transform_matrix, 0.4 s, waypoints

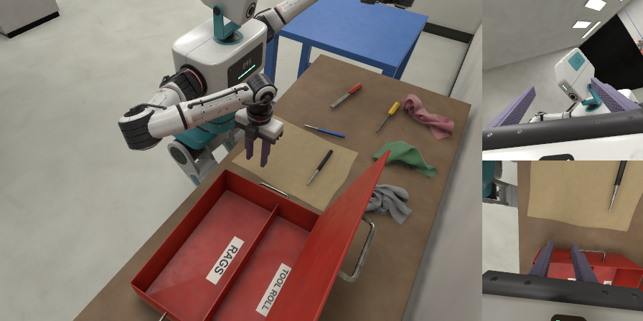R 363 -247 148, 0 0 -100, 100 2 0, 40. L 313 176 528, -73 -64 25, -68 61 -41, 128. Base. Camera 704 -803 904, -38 53 -76, 81 59 1
right matrix: -0.019 1.000 0.001 0.363 1.000 0.019 0.000 -0.247 0.000 0.001 -1.000 0.148; gripper: 0.040
left matrix: -0.108 -0.676 -0.729 0.313 0.465 0.614 -0.638 0.176 0.879 -0.408 0.248 0.528; gripper: 0.128
base: 0.000 0.000 0.000

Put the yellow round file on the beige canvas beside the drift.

right matrix: -0.019 1.000 0.000 0.363 1.000 0.019 -0.001 -0.247 -0.001 0.000 -1.000 0.148
left matrix: 0.331 -0.806 -0.491 0.387 0.644 0.573 -0.507 0.220 0.690 -0.149 0.708 0.581
